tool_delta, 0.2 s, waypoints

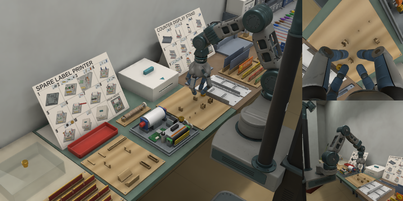R 245 1031 1563, 0 100 -1, -80 1 60, 35, tips 0 -27 158, 28 0 158, 0 27 157, -27 0 157. Base. Camera 1130, 1 58 82, 100 -2 0

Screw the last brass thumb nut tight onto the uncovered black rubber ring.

R412518511499499427501t500502499i500500500m500500500r501500500 B500500500
